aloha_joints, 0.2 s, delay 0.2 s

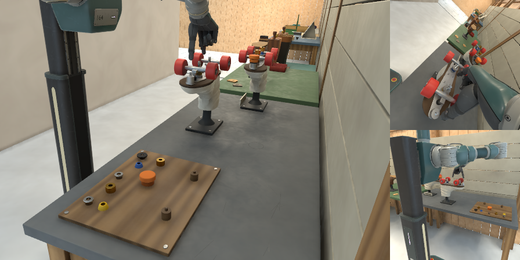R joints 98 44 -99 104 118 -54 -39, 481 -19 1051, -1 2 -100, 0 100 2, 72, tips 15 -12 123, 15 106 123, 6 44 75, -10 40 66, -21 39 59. Torso joints 734. Base. Camera 814 -921 1199, -32 86 -40, 93 36 5
[1.716, 0.775, -1.726, 1.824, 2.058, -0.946, -0.678, 0.75, 0.015, -0.012, 0.123, 0.015, 0.106, 0.123, 0.006, 0.044, 0.075, -0.010, 0.040, 0.066, -0.021, 0.039, 0.059, 0.734, 0.000, 0.000, 0.000]

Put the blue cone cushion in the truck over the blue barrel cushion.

[1.769, 0.903, -1.775, 1.950, 1.934, -0.870, -0.448, 0.47, 0.015, 0.006, 0.125, 0.015, 0.085, 0.126, 0.007, 0.044, 0.075, -0.010, 0.040, 0.066, -0.021, 0.039, 0.059, 0.734, 0.000, 0.000, 0.000]
